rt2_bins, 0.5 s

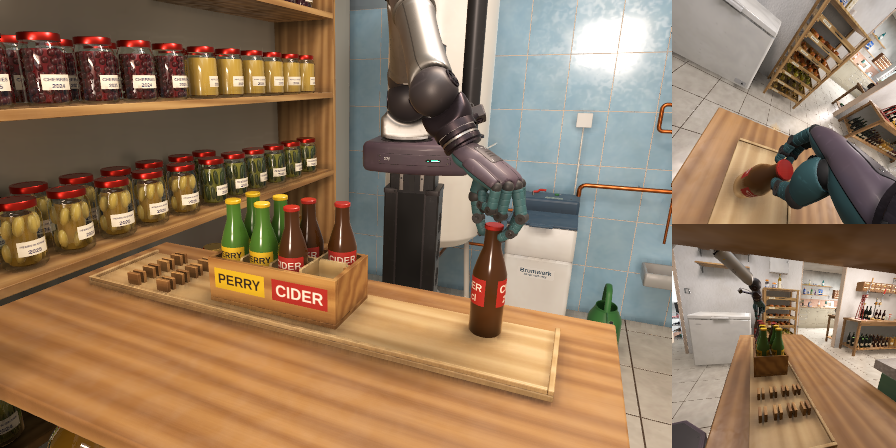R 623 250 186, 0 0 -100, 41 91 0, 20, tips 15 29 124, 24 63 125, 6 65 125, -10 40 62, -21 39 56. Camera 1387 251 410, -91 -31 -28, -32 95 0

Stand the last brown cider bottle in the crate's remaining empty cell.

0 129 125 145 128 128 128 242 128 128 128 128 128 128 128 128 128 128 129 125 128 128 126
